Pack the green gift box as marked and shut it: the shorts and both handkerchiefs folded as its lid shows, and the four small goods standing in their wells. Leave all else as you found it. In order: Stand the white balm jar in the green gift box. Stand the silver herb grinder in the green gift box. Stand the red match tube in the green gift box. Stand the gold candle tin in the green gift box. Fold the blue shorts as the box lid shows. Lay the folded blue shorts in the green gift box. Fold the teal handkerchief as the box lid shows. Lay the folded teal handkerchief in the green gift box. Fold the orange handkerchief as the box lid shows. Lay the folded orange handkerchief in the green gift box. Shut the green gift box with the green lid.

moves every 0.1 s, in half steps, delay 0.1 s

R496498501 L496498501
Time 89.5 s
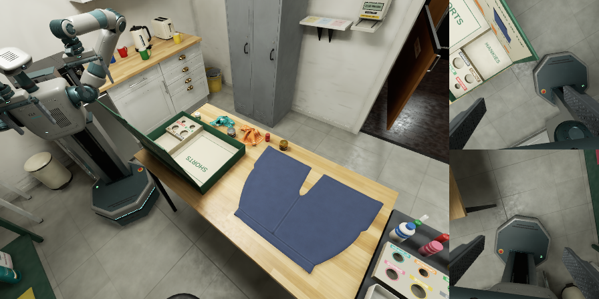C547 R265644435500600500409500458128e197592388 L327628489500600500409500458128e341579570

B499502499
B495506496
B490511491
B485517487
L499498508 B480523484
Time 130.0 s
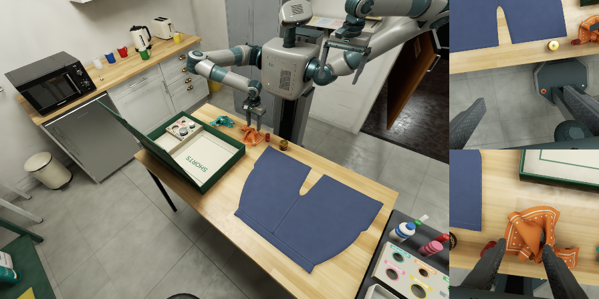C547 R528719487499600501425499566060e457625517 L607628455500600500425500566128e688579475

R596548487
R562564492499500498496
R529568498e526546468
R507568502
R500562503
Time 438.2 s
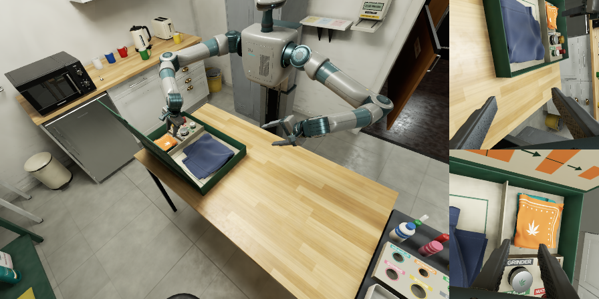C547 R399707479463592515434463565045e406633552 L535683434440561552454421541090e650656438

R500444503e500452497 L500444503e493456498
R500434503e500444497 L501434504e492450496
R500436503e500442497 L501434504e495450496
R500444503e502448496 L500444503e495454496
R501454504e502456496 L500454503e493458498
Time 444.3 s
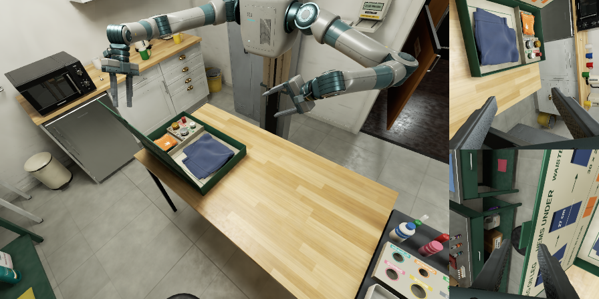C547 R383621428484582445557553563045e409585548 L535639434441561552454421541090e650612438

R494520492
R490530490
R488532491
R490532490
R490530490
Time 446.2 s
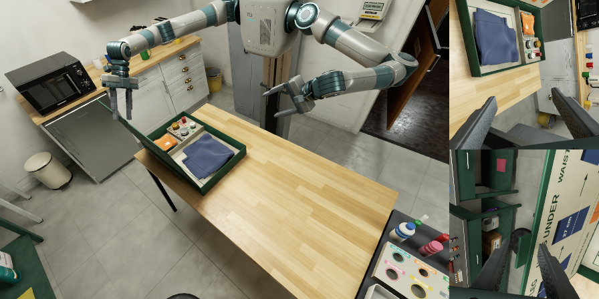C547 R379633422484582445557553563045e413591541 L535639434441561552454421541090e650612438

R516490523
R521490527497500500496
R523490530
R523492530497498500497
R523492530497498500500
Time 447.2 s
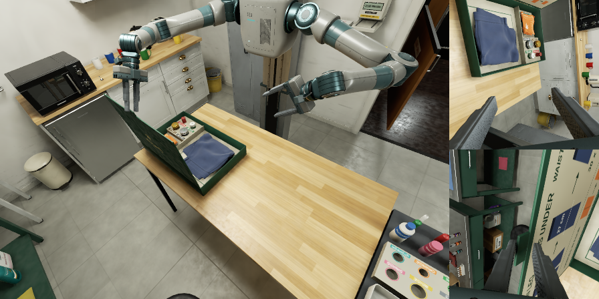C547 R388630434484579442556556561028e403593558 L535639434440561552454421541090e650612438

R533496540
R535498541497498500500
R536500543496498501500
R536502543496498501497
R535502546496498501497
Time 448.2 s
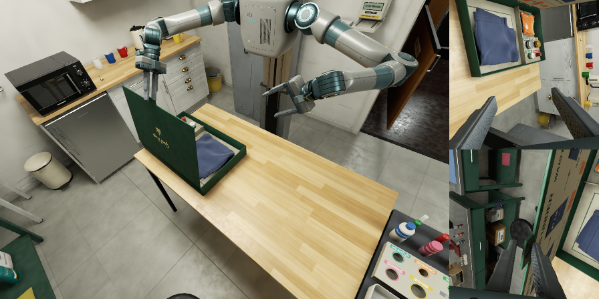C547 R404631451483575436553561559025e397597576 L535639434440561552454421541090e650612438

R547520557496498501500
R547522557496498501500
R546524556496498501500
R547526554496498501500
R547530554496498501500
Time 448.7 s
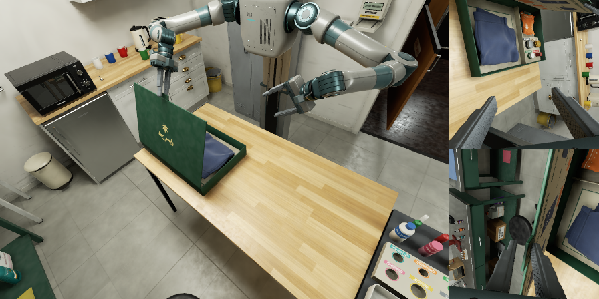C547 R415636464483573433551564557025e395602587 L535639434440561552454421541090e650612438

R544532554496498501500
R544534554496498501500e499524538
R543536553496498501500e501528537
R544538550494498502500e501528537
R541540549494498502500
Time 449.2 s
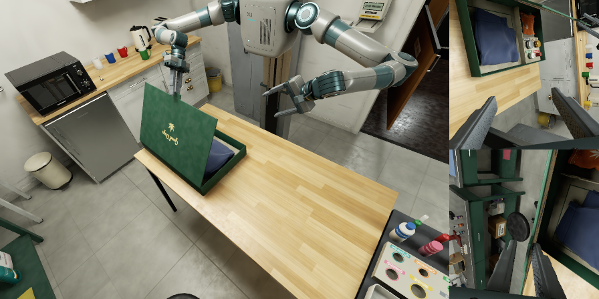C547 R426644477483570430550567555025e395609597 L535639434440561552454421541090e650612438

R537540545496498501500
R532536538496498501500
R527532532
R522526526497498500500
R513516517
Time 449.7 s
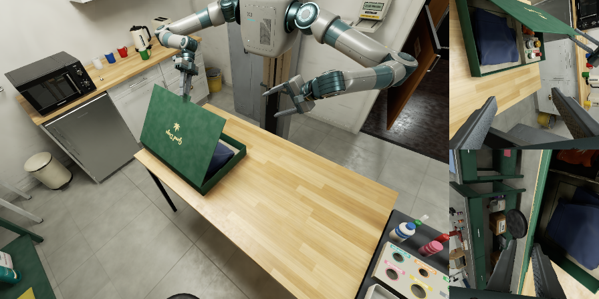C547 R433652484483567428548570553025e396615603 L535639434441561552454421541090e650612438

hold
hold
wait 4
R498498501
hold
hold
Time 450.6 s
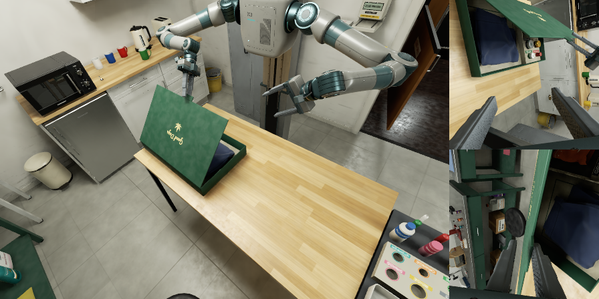C547 R435654486484567427548570553025e397616604 L535639434440561552454421541090e650612438

hold
R507508509498500501500
R513518517
R521530527497498502500
R524536532
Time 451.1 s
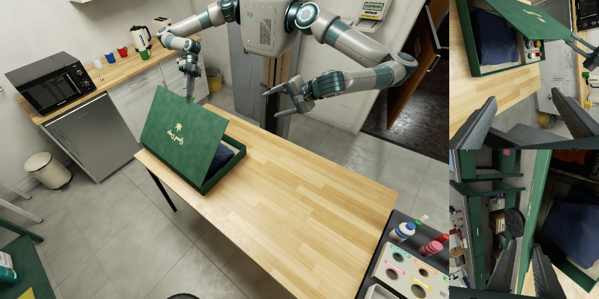C547 R436657488483566427548570553025e397618605 L535639434441561552454421541090e650612438

R527544535496498501500
R531550537494498502500
R530552535494498502500
R529552534494498502500e523552536
R524544527e536576540
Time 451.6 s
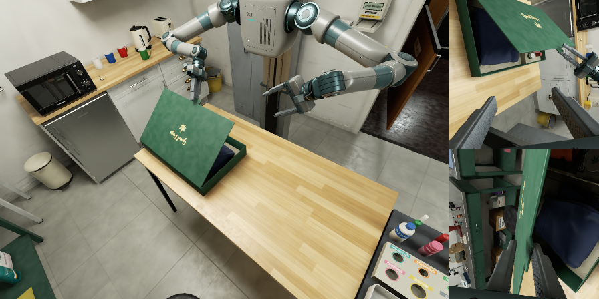C547 R442667495484563424546573551025e400627612 L535639434441561552454421541090e650612438

R519536521e551602544
R515528516498498501500e568616546
R512524516e579618543
R509524515496500501500e590614544
R509528515e605618545
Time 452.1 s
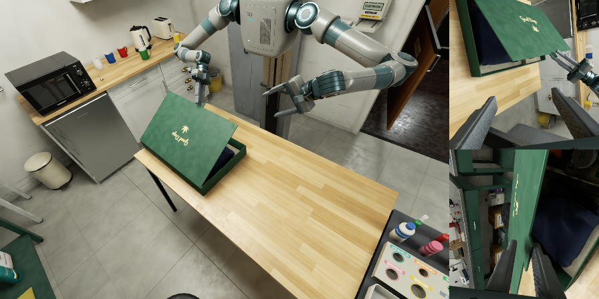C547 R447676499485562423545574550025e416653623 L535639434440561552454421541090e650612438

R511532517496500501500e623622544
R512536519497500502500e636616542
R513542520495500504500e650608541
R516552523495500504500e666598541
R517562525495500504500e671584545
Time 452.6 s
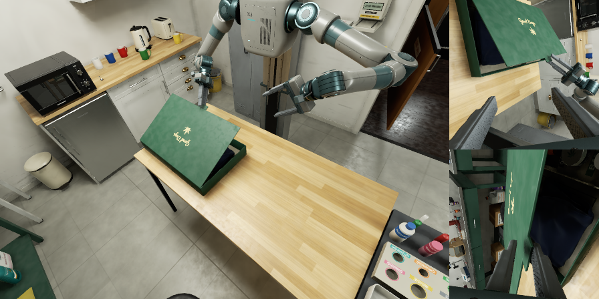C547 R449685503485559421544576549025e447678633 L535639434440561552454421541090e650613438

R518568527495500504500e657560543
R516570523495500504500e631538542
R514572522494500502500e605522540
R513570520494500502500e582510538
R512568519494498502500e561502533
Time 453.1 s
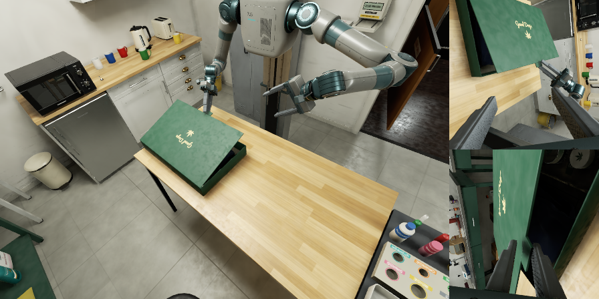C547 R453701507484556419542578546025e475686643 L535639434440561552454421541090e650613438

R511562514e551500526
R509558511496498501500e549502518
R507554509497498502500e553504510
R506550508497500502500e554508504
R503546508497500502500e550508499
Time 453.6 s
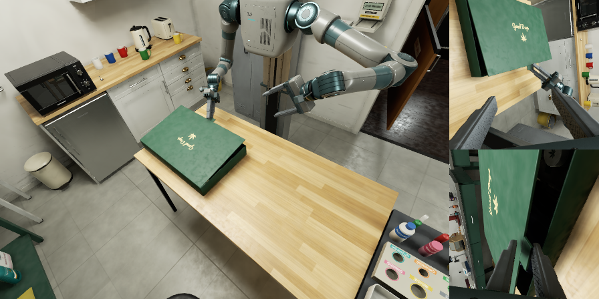C547 R455714509485553417540580544025e487687647 L535639434441561552454421541090e650613438

R503542508e548508496
R502536506497498500500e541506494
R501530504e531504494
R501526504498500501500e524504494
R500520503498500501500e521504494
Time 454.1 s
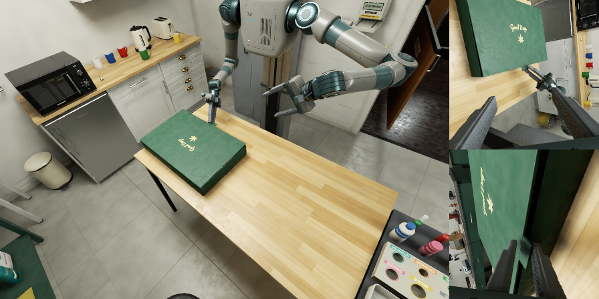C547 R456723510485552416539581543025e495688647 L535639434440561552454421541090e650613438

R500514503498500501500e518504494
R500510503e518504494
R500508503e515504493
Re511504494
hold
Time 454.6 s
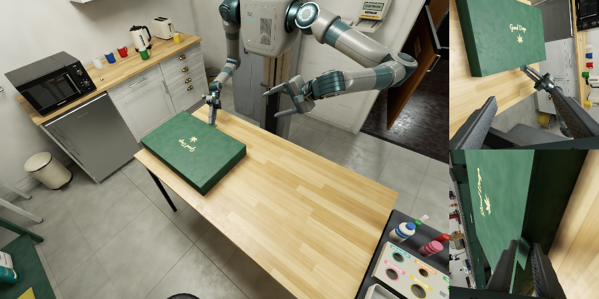C547 R456725510485551415539582543025e498688646 L535639434441561552454421541090e650613438

hold
hold
R506496511500500500504
R512492521500500500511
R519488534
R520480543498500501519e530484535
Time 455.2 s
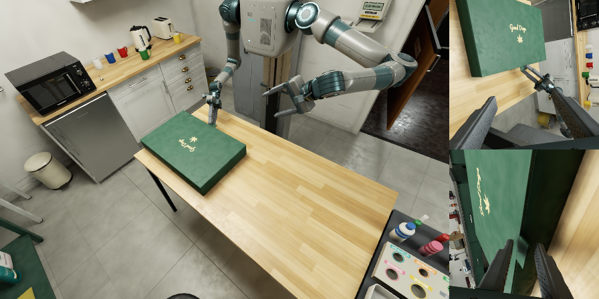C547 R456725511485551416539582543036e499688647 L535639434441561552454421541090e650613438

R523468553e534476544
R521456560500500500518e529470554
R508448557e510470553
R494446548499500498519e494476545
R485448539
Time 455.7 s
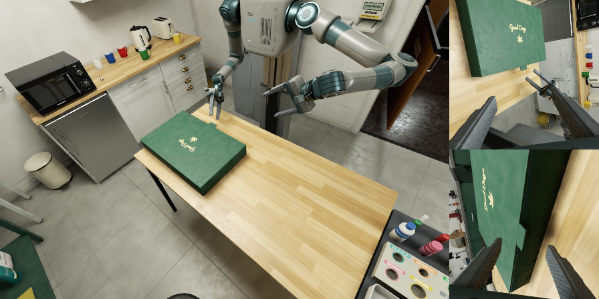C547 R461718522485551416539582543073e505682657 L535639434440561552454421541090e650613438

R482448539500500500518
R484448538
R482446539498500501518
R484448538
R483450536
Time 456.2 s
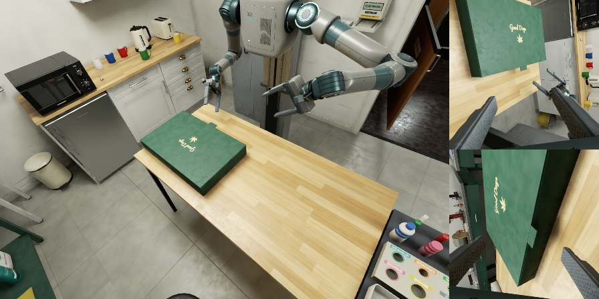C547 R457705532485551416539582543128e500676668 L535639434440561552454421541090e650613438

R488466524
R495484514
hold
R500498503
hold
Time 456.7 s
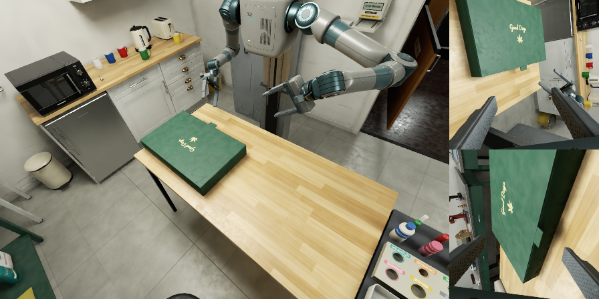C547 R455699536485551415539582542128e498674671 L535639434441561552454421541090e649613438

hold
hold
hold
hold
hold
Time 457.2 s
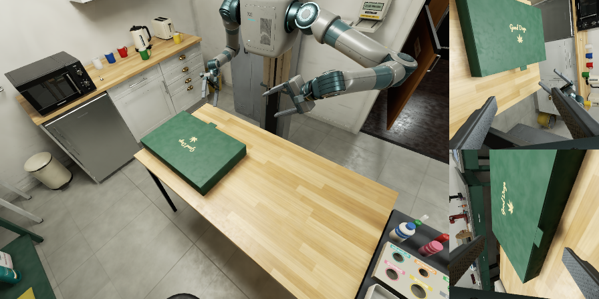C547 R455699536485551415539582542128e498674671 L535639434440561552454421541090e650613438

hold
hold
hold
hold
hold
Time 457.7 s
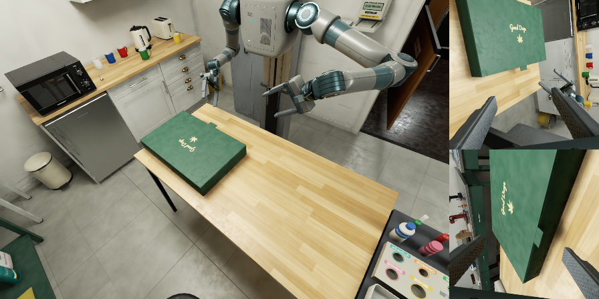C547 R455699536485551415539582542128e498674671 L535639434440561552454421541090e650613438

done
